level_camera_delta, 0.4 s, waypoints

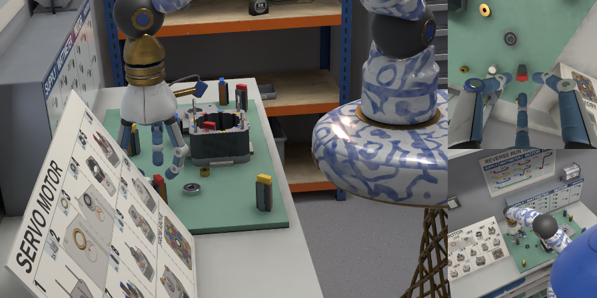R -136 490 970, 0 100 1, -4 1 -100, 41, tips 0 -29 146, 24 14 147, -24 14 147. Base. Camera 583, -2 43 90, 100 5 0

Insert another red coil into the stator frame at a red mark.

R500505501500500500499t500500500i499499500m500500500
